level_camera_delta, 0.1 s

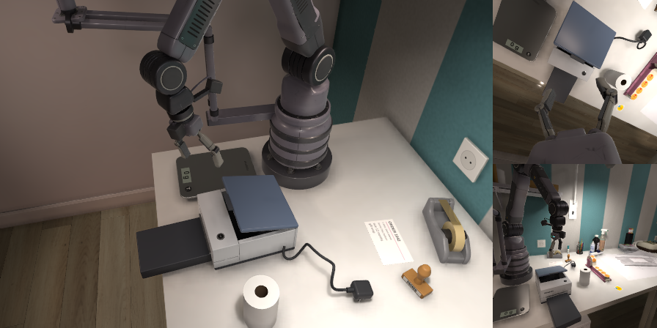R -91 509 550, 22 97 4, 85 -18 -49, 70. Camera 1525, 0 69 72, 100 0 0

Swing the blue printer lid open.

R500516499510514491500
